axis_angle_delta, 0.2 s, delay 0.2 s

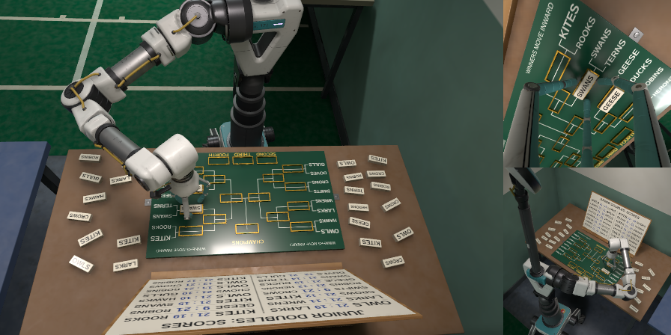R 494 -315 839, 1 1 -100, -99 15 -1, 49, tips 0 -30 199, 27 16 199, -27 15 200. Base. Camera 887 -286 1743, -47 18 -87, 23 97 8

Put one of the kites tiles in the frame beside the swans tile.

position: 2.5 -8.3 1.6; rotation: -0.09 0.11 0.99 4.4; gripper: 4.8; thumb: 0.0 0.0 0.0; index: 0.0 0.0 0.0; middle: 0.0 0.0 -0.1
base: 0.0 0.0 0.0
